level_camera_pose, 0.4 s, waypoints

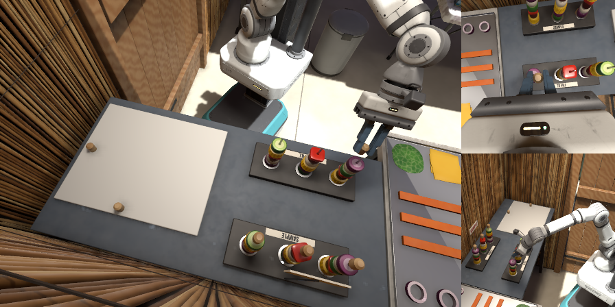R 344 479 264, -15 85 -51, -96 -1 26, 20. Camera 665, 6 89 45, 100 -6 0
R586620316485585449404499526020

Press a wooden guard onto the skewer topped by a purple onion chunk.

R589620313487585448403499524000
